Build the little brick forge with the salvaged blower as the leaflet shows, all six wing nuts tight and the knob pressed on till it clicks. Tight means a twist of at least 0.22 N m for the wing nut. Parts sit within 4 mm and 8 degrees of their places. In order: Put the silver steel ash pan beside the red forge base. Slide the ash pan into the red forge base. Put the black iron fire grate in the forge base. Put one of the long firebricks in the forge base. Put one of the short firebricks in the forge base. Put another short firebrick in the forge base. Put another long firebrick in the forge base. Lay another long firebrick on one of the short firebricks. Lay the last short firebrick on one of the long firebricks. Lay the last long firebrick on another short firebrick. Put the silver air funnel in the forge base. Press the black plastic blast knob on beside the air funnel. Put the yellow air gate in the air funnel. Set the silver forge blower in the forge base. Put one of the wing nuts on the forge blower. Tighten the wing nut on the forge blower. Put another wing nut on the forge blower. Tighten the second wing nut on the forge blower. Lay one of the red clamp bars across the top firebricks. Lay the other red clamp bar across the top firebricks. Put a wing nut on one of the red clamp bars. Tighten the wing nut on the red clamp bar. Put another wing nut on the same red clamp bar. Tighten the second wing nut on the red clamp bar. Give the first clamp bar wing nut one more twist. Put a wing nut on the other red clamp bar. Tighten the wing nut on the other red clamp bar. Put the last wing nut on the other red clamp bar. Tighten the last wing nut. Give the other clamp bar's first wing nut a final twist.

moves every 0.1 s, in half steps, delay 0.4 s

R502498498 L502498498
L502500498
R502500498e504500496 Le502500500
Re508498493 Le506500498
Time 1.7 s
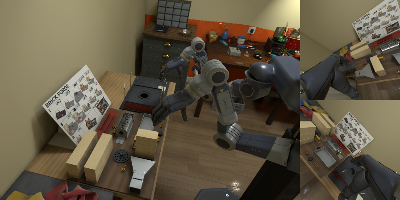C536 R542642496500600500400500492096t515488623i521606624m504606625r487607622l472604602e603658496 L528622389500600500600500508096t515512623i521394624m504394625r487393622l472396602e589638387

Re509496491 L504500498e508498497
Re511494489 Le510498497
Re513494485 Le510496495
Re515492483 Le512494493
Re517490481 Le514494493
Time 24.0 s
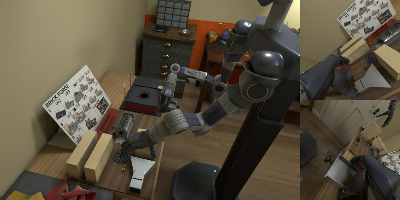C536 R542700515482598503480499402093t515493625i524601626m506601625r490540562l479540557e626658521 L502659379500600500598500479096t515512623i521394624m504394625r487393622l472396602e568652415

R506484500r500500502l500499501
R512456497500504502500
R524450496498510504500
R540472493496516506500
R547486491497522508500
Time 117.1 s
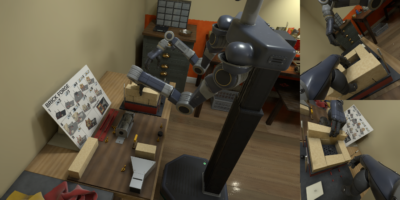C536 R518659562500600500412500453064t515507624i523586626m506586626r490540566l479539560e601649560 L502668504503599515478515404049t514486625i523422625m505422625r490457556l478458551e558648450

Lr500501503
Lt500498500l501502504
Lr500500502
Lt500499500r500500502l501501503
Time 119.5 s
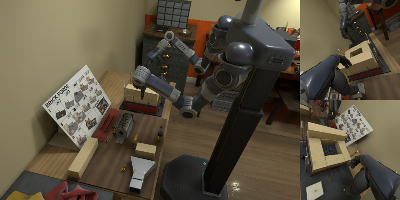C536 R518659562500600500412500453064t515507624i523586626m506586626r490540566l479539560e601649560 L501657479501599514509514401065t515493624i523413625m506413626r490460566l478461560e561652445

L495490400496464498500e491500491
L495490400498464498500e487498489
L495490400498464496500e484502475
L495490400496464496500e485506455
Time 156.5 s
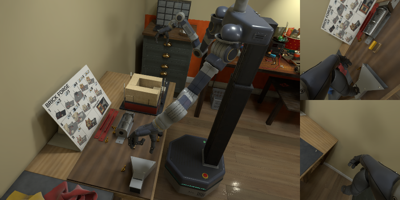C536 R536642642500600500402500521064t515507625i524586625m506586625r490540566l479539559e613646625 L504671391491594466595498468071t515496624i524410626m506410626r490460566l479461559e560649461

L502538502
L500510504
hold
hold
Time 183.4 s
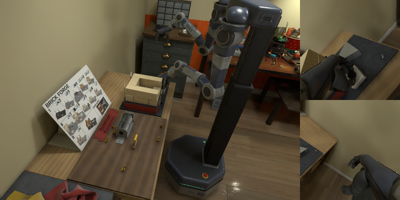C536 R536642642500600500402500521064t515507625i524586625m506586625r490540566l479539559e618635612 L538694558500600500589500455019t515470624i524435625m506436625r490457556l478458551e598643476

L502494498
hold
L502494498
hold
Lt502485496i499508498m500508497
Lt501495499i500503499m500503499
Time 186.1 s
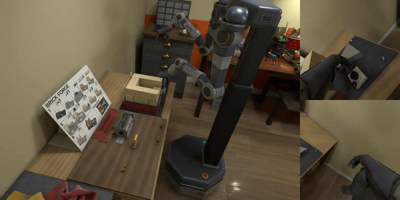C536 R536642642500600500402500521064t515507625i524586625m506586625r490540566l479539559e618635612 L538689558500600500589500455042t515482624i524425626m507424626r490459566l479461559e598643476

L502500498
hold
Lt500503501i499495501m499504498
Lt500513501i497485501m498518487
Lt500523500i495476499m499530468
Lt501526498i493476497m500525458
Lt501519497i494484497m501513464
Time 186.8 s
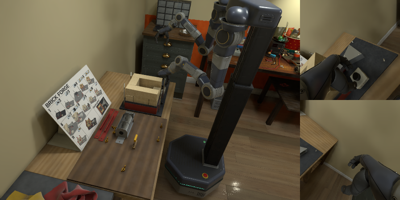C536 R536642642500600500402500521064t515507625i524586625m506586625r490540566l479539559e618635612 L538686558500600500589500455042t515482624i524425626m507424626r490459566l479461559e597643476

Lm501503485
Lm501501493
Lm500500497
hold
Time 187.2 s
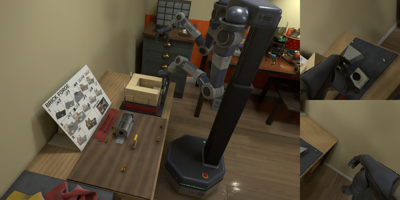C536 R536642642500600500402500521064t515507625i524586625m506586625r490540566l479539559e618635612 L538686558500600500589500455060t515503625i519402626m505454595r490459566l479461559e597643476

hold
Lm500500499
hold
L502480498t500486502i500508502
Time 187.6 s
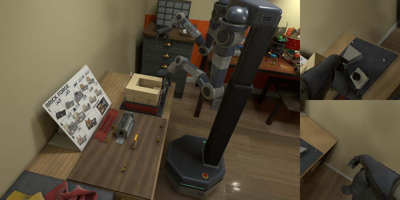C536 R536642642500600500402500521064t515507625i524586625m506586625r490540566l479539559e618635612 L538686558500600500589500455072t515512623i515394624m506457576r490459566l479461559e597643476

L502448498t500482502i500511502
L500418498t500484501i500512501
L500400494t500488500i500512500
L497396482498494500500t500495500i500511500
L492402464498486498500t500493500i500504500e488498531
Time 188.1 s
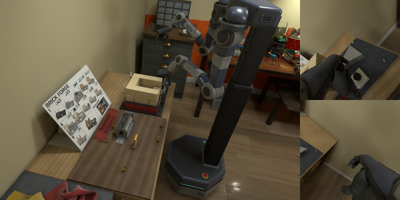C536 R536642642500600500402500521064t515507625i524586625m506586625r490540566l479539559e618635612 L538683558500600500589500455063t515506624i515399625m506456574r490459566l479461559e597643476

L482420443496478498500t501477497i501518499m500500498r500500498l500500499
L477446421494470496500t500499500i500501500m501500500r500501500l500500501
L472470408496464496500t500484497i501519497m500500499r500500498l500500499
L470490404496462498500t499511501i499494500m500500501r500500501l500500501
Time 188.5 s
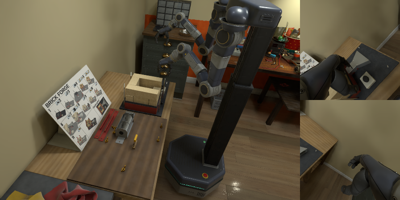C536 R536642642500600500402500521064t515507625i524586625m506586625r490540566l479539559e618635612 L537662556500600500591500458041t515491625i515414626m506456574r490459566l479461559e595643480

L470502404494462498500
L472506406492464497500
L472508406494464496500
L472508404494462498500
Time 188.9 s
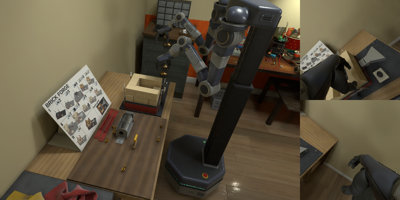C536 R536642642500600500402500521064t515507625i524586625m506586625r490540566l479539559e618635612 L531651539502600497598497480021t515478623i516427625m506456573r490460565l479461559e594642482

L472506406494462498500
L470506406494464498500
L470506406494464498500
L472506406494464496500
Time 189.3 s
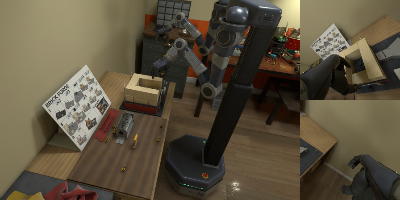C536 R536642642500600500402500521064t515507625i524586625m506586625r490540566l479539559e618635612 L525653518506600494600495508036t515488625i515418625m506456574r490460566l478461560e597643479

L472506406494462498500
L470506406494462498500
L470506406494464498500
L472506406494464498500
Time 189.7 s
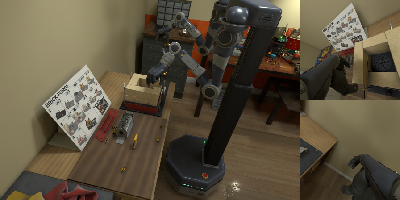C536 R536642642500600500402500521064t515507625i524586625m506586625r490540566l479539559e618635612 L518654497510599492593494536036t515489625i515418625m506456574r490460566l478461560e597643479

L472506406494464498500
L472506408494464498500
L472506408494462498500
L472506406494462498500
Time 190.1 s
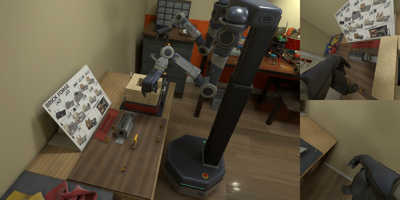C536 R536642642500600500402500521064t515507625i524586625m506586625r490540566l479539559e618635612 L512656477514599491579494561036t515489625i515418625m506456574r490460566l478461560e593642482

L472506406494464498500
L472506406494464498500e433478511
L470514406494464498500
L470528410494464498500
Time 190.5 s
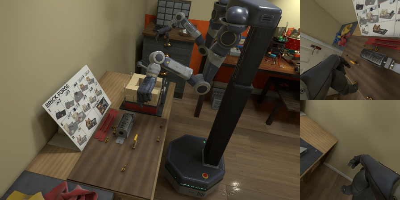C536 R536642642500600500402500521064t515507625i524586625m506586625r490540566l479539559e618635612 L505657456519598492558495581037t515489625i515418625m506456574r490460566l478461560e583641486

L477550425494470500500
L487578449496482500500
L494590474498490500500
L499582492498496502500
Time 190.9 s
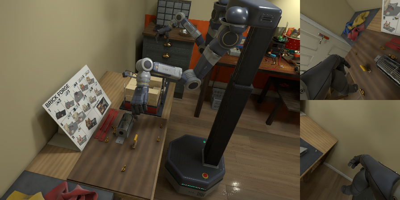C536 R536642642500600500402500521064t515507625i524586625m506586625r490540566l479539559e618635612 L499660435523597495533497594037t515489625i515418625m506456574r490460566l478461560e568636488

L502556500
L502524502
hold
hold
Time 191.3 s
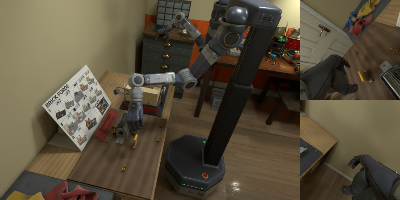C536 R536642642500600501402500521064t515507625i524586625m506586625r490540566l479539559e618635612 L496677426525597496520499598037t515489625i515418625m506456574r490460566l478461560e561633484

hold
L500516500
L500532500498498500500
L502534500
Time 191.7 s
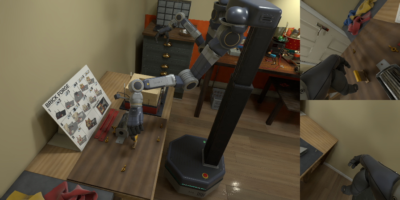C536 R536642642500600500402500521064t515507625i524586625m506586625r490540566l479539559e618635612 L496682426524597495520500598037t515489625i515418625m506456574r490460566l478461560e563634484

L502526498
L504514498
hold
hold
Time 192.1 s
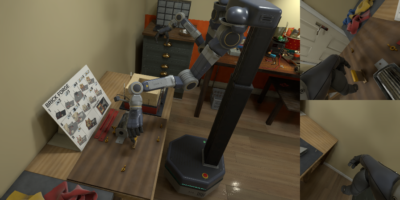C536 R536642642500600500402500521064t515507625i524586625m506586625r490540566l479539559e618635612 L495687426524597495520500598037t515489625i515418625m506456574r490460566l478461560e563634484

hold
Lt500493500i500505500
hold
Li500505500
Lt500496500i500505500
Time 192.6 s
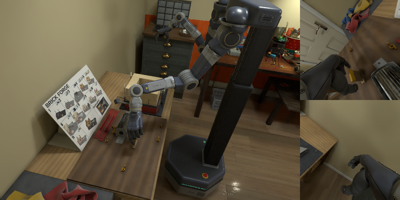C536 R536642642500600501402500521064t515507625i524586625m506586625r490540566l479539559e618635612 L495689426524597495520501598037t515489625i515418625m506456574r490460566l478461560e563634483

Lt500496500i500505500
Li500506500
Lt500496500i500506500
Lt500498500i500502500
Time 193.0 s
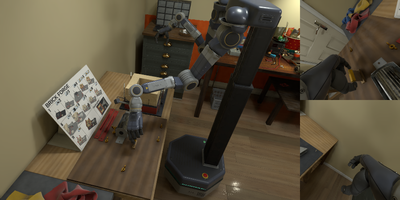C536 R536642642500600501402500521064t515507625i524586625m506586625r490540566l479539559e618635612 L495689426524597495520501598028t515482625i515423626m506456574r490460566l478461560e563634483

Lt501494499i501506499m500500499r500500499l501500499
Lt501489498i501510498m500500497r500500497l501500497
Lt501488497i501512497
Lt500487497i501513497m500500497r500500497
Lm500500497r500500497l501500498
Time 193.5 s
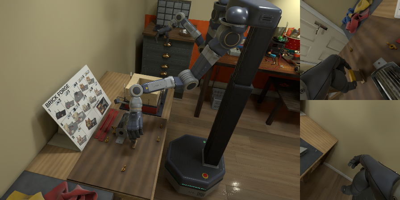C536 R536642642500600501402500521064t515507625i524586625m506586625r490540566l479539559e618635612 L495689426524597495520501598023t515480625i515427626m506456574r490460566l478461560e563634483

Lm500500497l501500498
Lt501487498m500500497r500500497l500500498
L502480500m500500497r500500497l500500498
L502448500
L502420500m500500497r500499497l500499498
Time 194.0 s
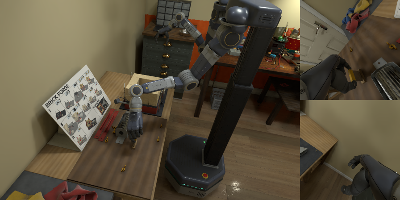C536 R536642642500600501402500521064t515507625i524586625m506586625r490540566l479539559e618635612 L495689426524597495520500598021t515479624i515428625m506456570r490460563l479461557e563634483

L502402500
L500394506500502500500
L501394514500504500500m500499498r500499499l500499498
L506400528502510498500
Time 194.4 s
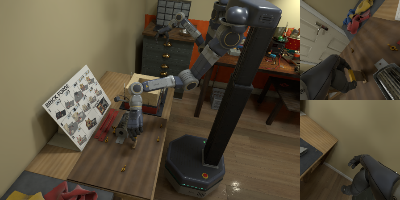C536 R536642642500600501402500521064t515507625i524586625m506586625r490540566l479539559e618635612 L495684426524597495520501598021t515479625i515428625m506456566r490460559l479460554e563634484

L507408548502516498500
L509426570500524500500r500499499
L512446589500530500500
L513468599500532498500e532512528
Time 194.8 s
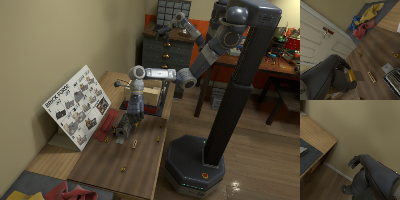C536 R536642642500600501402500521064t515507625i524586625m506586625r490540566l479539559e618635612 L495662427523597494521501598022t515479625i515428625m506456564r490459557l478459552e560632485

L513484603500534498500e538514526
L513496605500536500500
L513502605502536500500
L513502605502536498500
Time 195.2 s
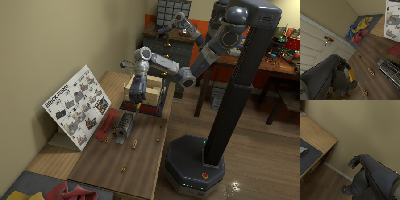C536 R536642642500600501402500521064t515507625i524586625m506586625r490540566l479539559e618635612 L497645442522597491538500592022t515479625i515428625m506455563r490458556l478459551e562633489

L513502605500536498500
L513502605500536500500
L513502605502536500500
L513500605502536500500
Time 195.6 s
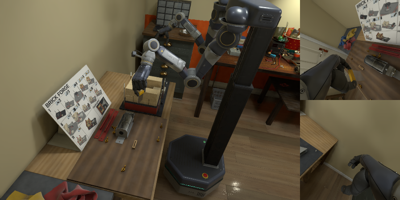C536 R536642642500600500402500521064t515507625i524586625m506586625r490540566l479539559e618635612 L499644465519597485561501579022t515479625i515428625m506455563r490458556l478459551e572636493

L513500603502536500500
L513502603502536500500
L513500603502536500500
L513500605500536500500
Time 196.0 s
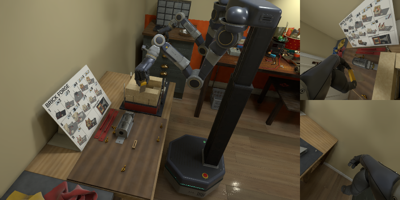C536 R536642642500600500402500521064t515507625i524586625m506586625r490540566l479539559e618635612 L502644489514597480581501559022t515479625i515428625m506455563r490458556l478459551e577638495

L513500603500536500500
L513502603502536500500
L513500603502536500500
L515506601502536500500
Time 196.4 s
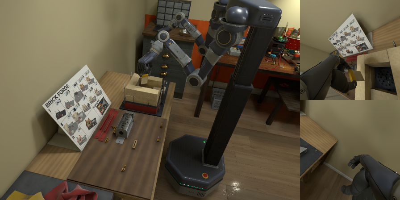C536 R536642642500600500402500521064t515507625i524586625m506586625r490540566l479539559e618635612 L504645513508597477594500534022t515479625i515428625m506455563r490458556l478459551e579638497

L513516601502536500500
L512536589502532500500
L511562571502526500500
L507584546502518500500
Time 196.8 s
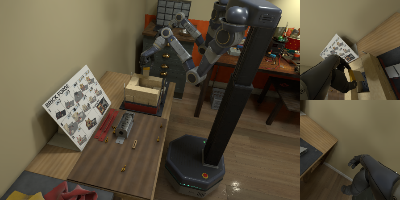C536 R536642643500600500402500521064t515507625i524586625m506586625r490540566l479539559e618635612 L506645536502597475600500507022t515479625i515428625m506455563r490458556l478459551e578636503

L503598520
L502596502502502500500
L502582496
L502556496
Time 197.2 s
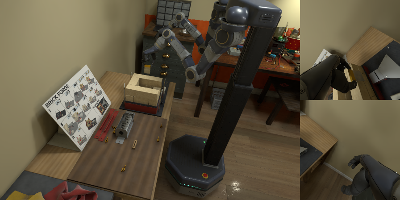C536 R536642643500600500402500521064t515507625i524586625m506586625r490540566l479539559e618635612 L508653557496597475599500483022t515479625i515428625m506455563r490458556l478459551e578634506

L502524496500500502500
hold
hold
hold
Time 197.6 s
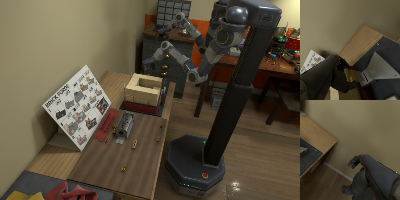C536 R536642642500600500402500521064t515507625i524586625m506586625r490540566l479539559e618635612 L509673560496597476598499479022t515479625i515428625m506455563r490458556l478459551e581637502

hold
L500498496
hold
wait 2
L502498498494498500500
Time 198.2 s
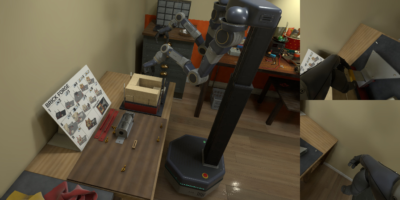C536 R536642642500600500402500521064t515507625i524586625m506586625r490540566l479539559e618635612 L509677560495597476598500479022t515479625i515428625m506455563r490458556l478459551e581637501

L504498498490496503500
L504502500492498503500
L502504500
L502506498
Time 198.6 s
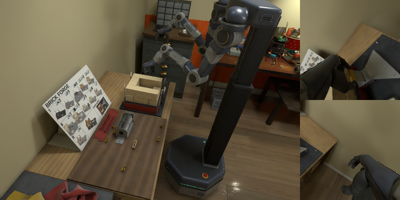C536 R536642642500600500402500521064t515507625i524586625m506586625r490540566l479539559e618635612 L508677560495597475598500479022t515479625i515428625m506455563r490458556l478459551e581637501

L502506498
L502506498
L502506498
L502508498
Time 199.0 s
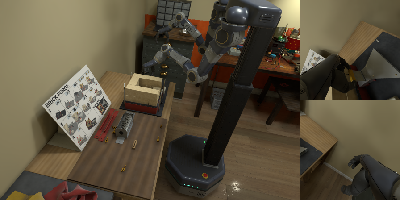C536 R536642643500600500402500521064t515507625i524586625m506586625r490540566l479539559e618635612 L509677560494595470598500480022t515479625i515428625m506455563r490458556l478459551e580636503

L502508498
L502504498
hold
hold
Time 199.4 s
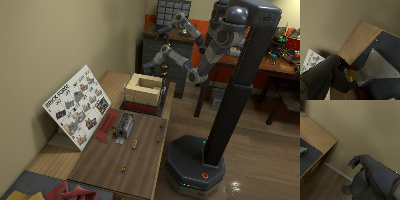C536 R536642642500600500402500521064t515507625i524586625m506586625r490540566l479539559e618635612 L509679560494595471598500480022t515479625i515428625m506455563r490458556l478459551e580636503

L502512498
L502524498
L502528498
L502526498
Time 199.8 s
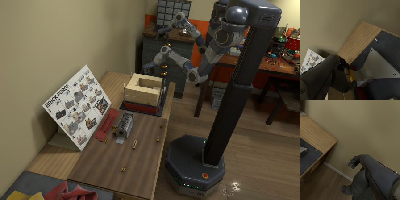C536 R536642642500600500402500521064t515507625i524586625m506586625r490540566l479539559e618635612 L509680560494595471598500480022t515479625i515428625m506455563r490458556l478459551e580636503

L500520498
L500514496
hold
L502500498
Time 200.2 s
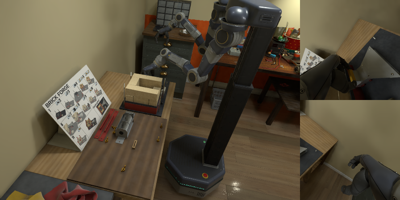C536 R536642642500600500402500521064t515507625i524586625m506586625r490540566l479539559e618635612 L509685560494595470598500480022t515479625i515428625m506455563r490458556l478459551e581636503

Lt500487498r499499500
hold
Lt500490498i502509498
Lt500497499i500503499r501500500
